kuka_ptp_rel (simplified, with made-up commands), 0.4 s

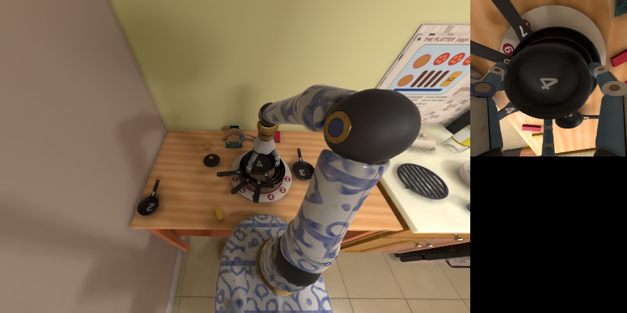R joints 20 15 29 117 -9 50 61, 445 35 138, 1 0 -100, 68 -73 0, 133, tips 0 -77 148, 66 36 147, -63 35 147. Torso joints 569. Base. Head 0 52. Camera 17 150 707, 62 0 -78, 0 -100 0

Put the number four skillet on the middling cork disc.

PTP_REL {A1 1.31, A2 0.80, A3 -0.81, A4 -0.06, A5 -0.40, A6 -0.62, A7 -3.09}
GRIP(118.6)
SET_index({index_x 0.9, index_y -0.3, index_z 0.1})
